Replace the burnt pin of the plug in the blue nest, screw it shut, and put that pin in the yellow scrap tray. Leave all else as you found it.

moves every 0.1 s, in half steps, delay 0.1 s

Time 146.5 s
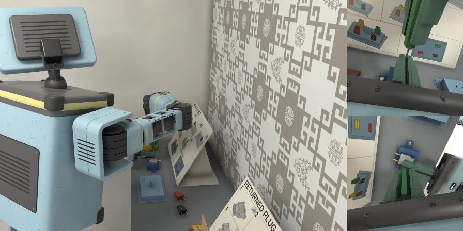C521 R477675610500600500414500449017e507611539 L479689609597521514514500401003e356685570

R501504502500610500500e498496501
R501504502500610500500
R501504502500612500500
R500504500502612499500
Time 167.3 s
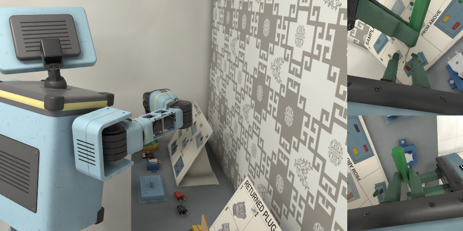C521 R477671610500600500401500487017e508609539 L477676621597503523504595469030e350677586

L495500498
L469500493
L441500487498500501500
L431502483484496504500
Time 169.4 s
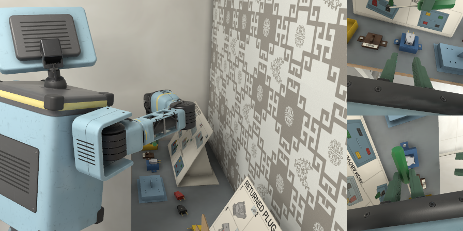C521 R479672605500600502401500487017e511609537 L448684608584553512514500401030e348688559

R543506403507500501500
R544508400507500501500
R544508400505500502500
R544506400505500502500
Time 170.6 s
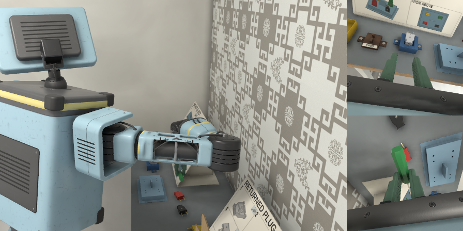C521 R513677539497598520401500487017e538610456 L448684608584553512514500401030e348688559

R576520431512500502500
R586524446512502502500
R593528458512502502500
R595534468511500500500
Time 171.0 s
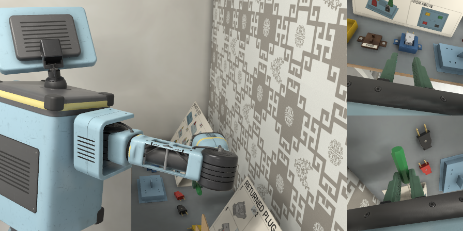C521 R529681527496596527401499487017e532609439 L448684608584553512514500401030e348688559

R587544476511500500500
R560560482509500501500
R532572487
R513568495
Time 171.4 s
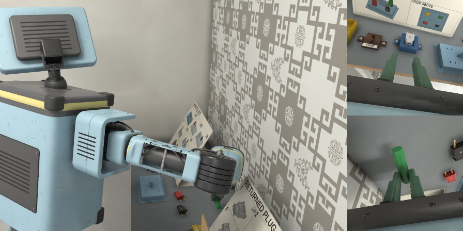C521 R546695522495594534401500487017e530610435 L448684608584553512514500401030e348689559

R503554497
R499536498
R498522501
R498510501
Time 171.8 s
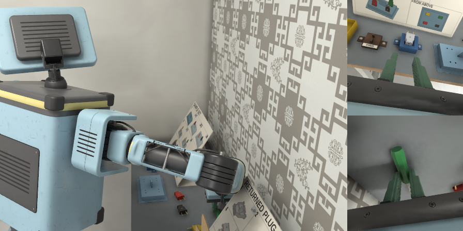C521 R546703521495594534401500487017e532612438 L448684608584553512514500401030e348689559

hold
hold
R500502500500500500510
R500500500500500500519
hold
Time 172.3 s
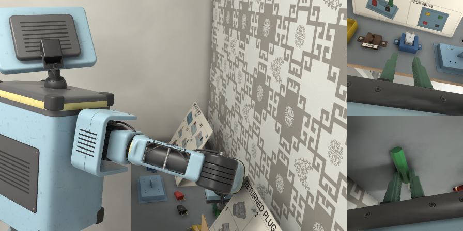C521 R546704521496594533401500487026e532612439 L448684608584553512514500401030e348689559

hold
L500500500
R500496500
R500480500
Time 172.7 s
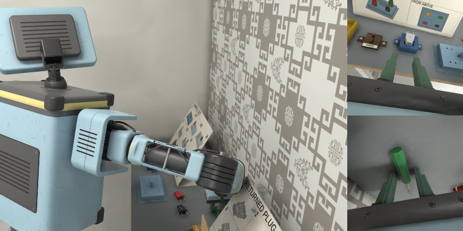C521 R546703521496594533401500487036e532612439 L448684608584553512514500401030e348689559

R500462500
R498450501
R499444503
R500436504
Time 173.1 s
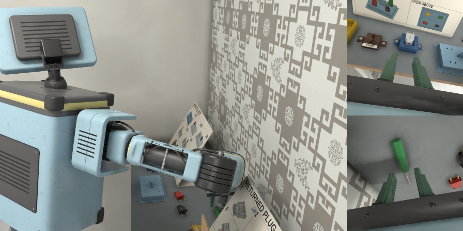C521 R546695522496594534401500487036e531611436 L448684608584553512514500401030e348689559

R500430504
R500432504
R500444504
R500468504
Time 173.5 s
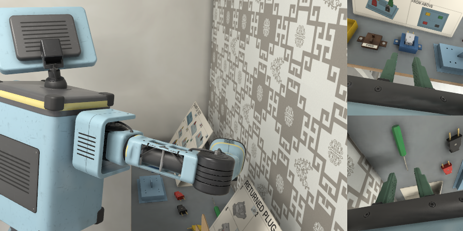C521 R546680523496594534401500487036e529608432 L448684608584553512514500401030e348688559

R501490502
hold
hold
hold
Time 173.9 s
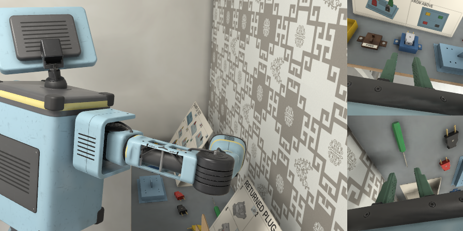C521 R546677523496594534401500487036e528608432 L448684608584553512514500401030e348689559

hold
hold
hold
hold
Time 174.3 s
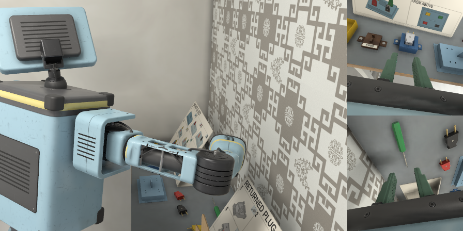C521 R546677523496594534401500487036e528608432 L448684608584553512514500401030e348689559

hold
hold
hold
hold
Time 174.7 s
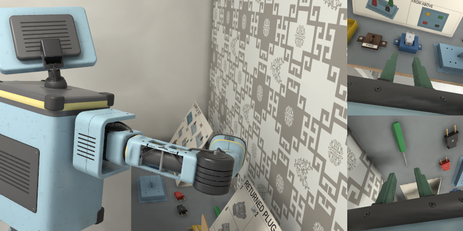C521 R546677523496594534401500487036e528608432 L448684608584553512514500401030e348689559

done
